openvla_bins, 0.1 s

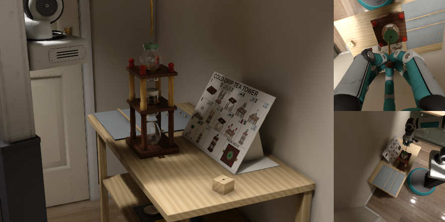R -55 -412 1651, -2 95 32, 71 -21 67, 11, tips 0 -13 145, 13 -4 145, 8 11 146, -8 11 145, -13 -4 145. Base. Camera 715, 0 -95 -31

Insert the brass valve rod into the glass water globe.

127 129 130 128 128 128 16 128 126 130 130 127 131 129 130 131 127 130 130 126 127 130 128 128 128
